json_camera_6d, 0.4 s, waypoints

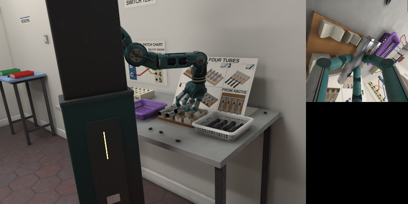R 145 16 1207, -38 63 68, -61 -72 32, 28, tips 0 -25 153, 18 10 152, -18 10 152. Base. Camera 458, -8 -95 -29
{"arm": {"position": [0.145, 0.016, 1.207], "rotation": [-0.694, 0.292, -0.658, -0.611, -0.722, 0.325], "gripper": 0.028, "thumb": [0.000, -0.025, 0.153], "index": [0.018, 0.010, 0.152], "middle": [-0.018, 0.010, 0.152]}, "base": [0.000, 0.000, 0.000]}

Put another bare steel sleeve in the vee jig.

{"arm": {"position": [0.146, 0.042, 1.216], "rotation": [-0.700, 0.291, -0.652, -0.600, -0.734, 0.317], "gripper": 0.013, "thumb": [0.000, -0.019, 0.150], "index": [0.016, 0.007, 0.150], "middle": [-0.017, 0.007, 0.151]}, "base": [0.000, 0.000, 0.000]}
